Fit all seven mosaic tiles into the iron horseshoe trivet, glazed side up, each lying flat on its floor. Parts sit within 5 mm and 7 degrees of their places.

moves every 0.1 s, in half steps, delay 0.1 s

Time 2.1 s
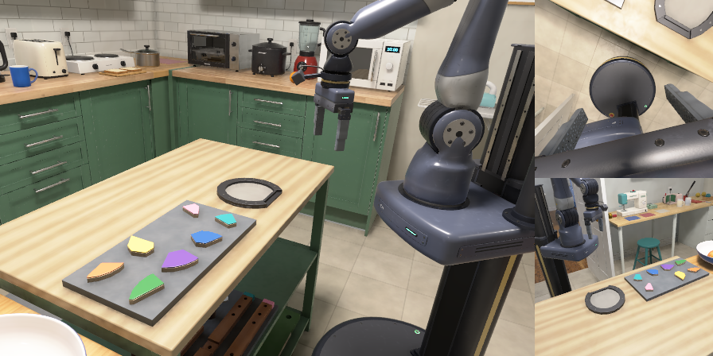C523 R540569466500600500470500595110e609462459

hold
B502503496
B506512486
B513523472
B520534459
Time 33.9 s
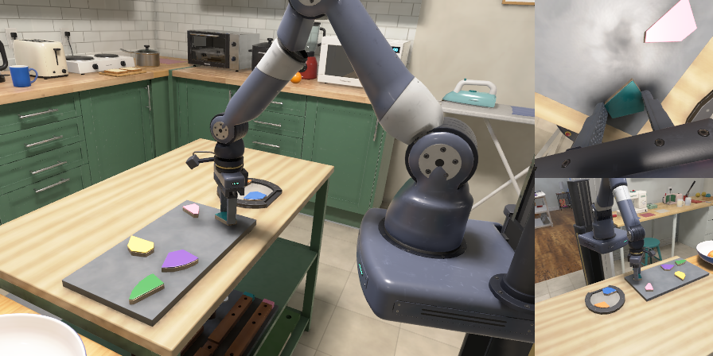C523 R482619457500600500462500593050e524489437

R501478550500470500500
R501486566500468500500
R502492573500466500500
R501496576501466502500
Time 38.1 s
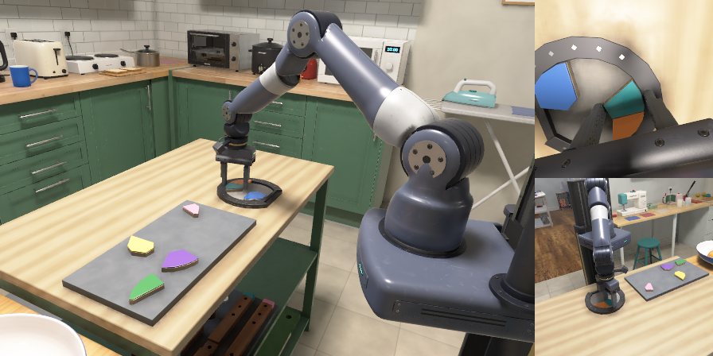C523 R482624512500600499403500522056e526510467

R497456480500508500500
R494448457500516500500
R487456429500520500500
R483474411500522500500
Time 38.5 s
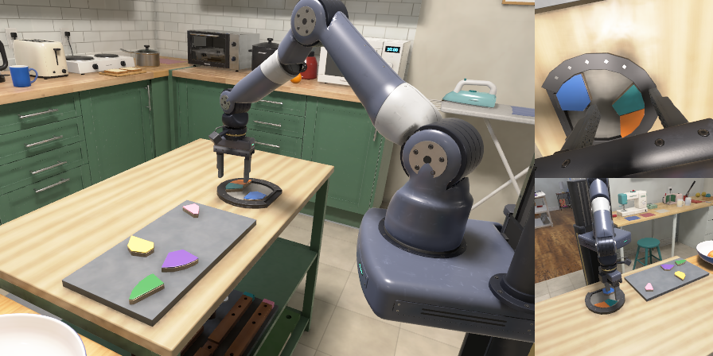C523 R480614506499600500405500531070e528503462

R480486398500524500500
R481490392500524500500
R480494391499522498500
R480498391499522498500
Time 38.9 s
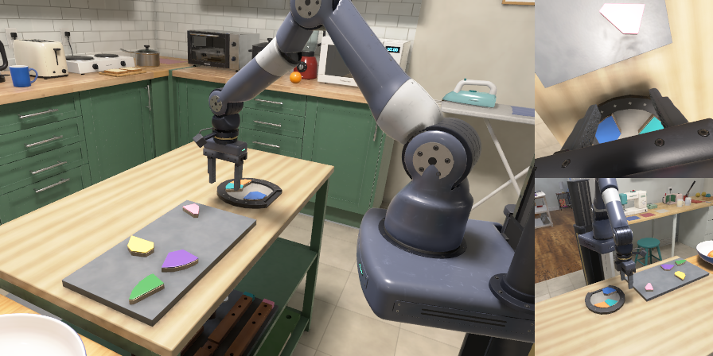C523 R476612484500600500412500547070e526494451

R480500391500524500500
R480498391498524501500
R481498395498524501500
R479500394498524501500
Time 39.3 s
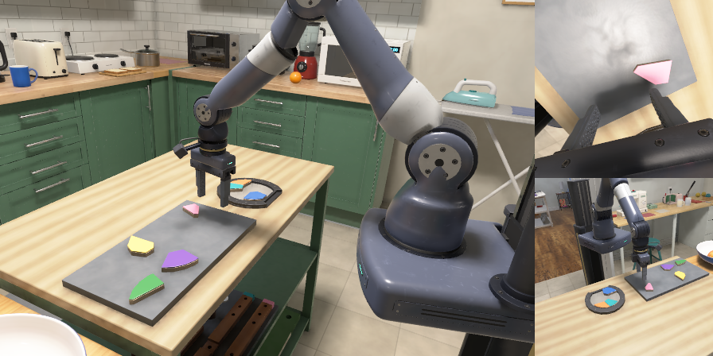C523 R471612460500600500421500562070e523490438

R478498392499524498500
R479498397499522498500
R479502394498522501500
R481504395498524501500
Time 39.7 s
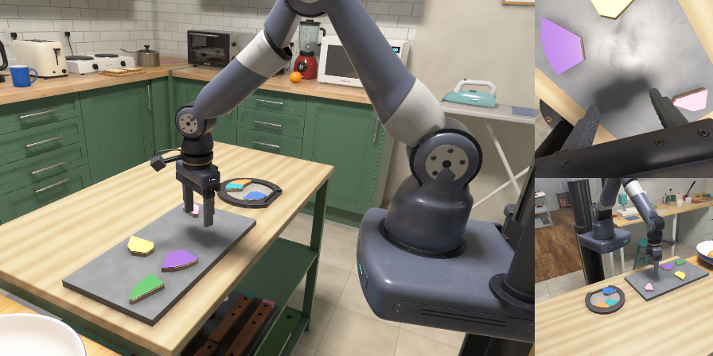C523 R466612437500600500433500575070e520489426

R483506401498524501500
R484510413498522501500
R489510437500518500500
R492508458499514498500
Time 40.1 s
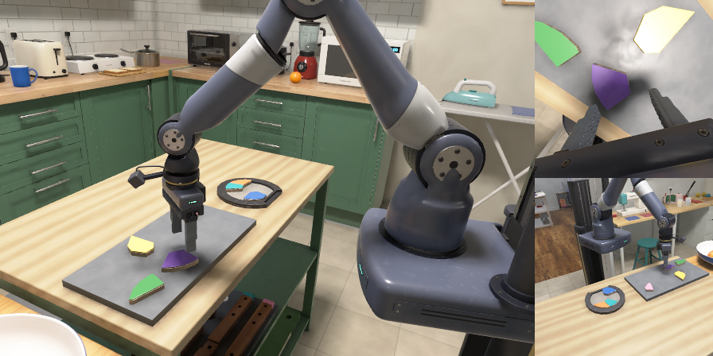C523 R462614417500600500447500585070e518490414

R495504478
R501502494498502501500
R503498500
hold
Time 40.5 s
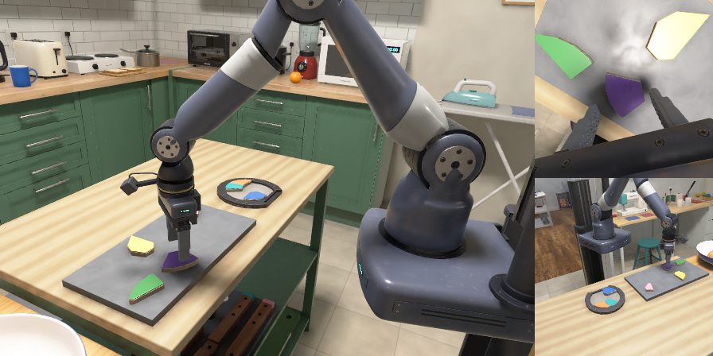C523 R461615413500600500451500587070e516491411

hold
hold
R502500503
hold
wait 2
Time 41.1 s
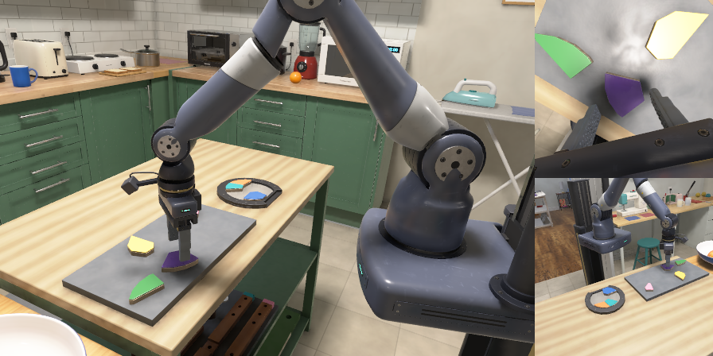C523 R462615413500600500451500587070e516491411

R500516503
R498530504
R500528503
R501520502500502500460
R501512502500502500460
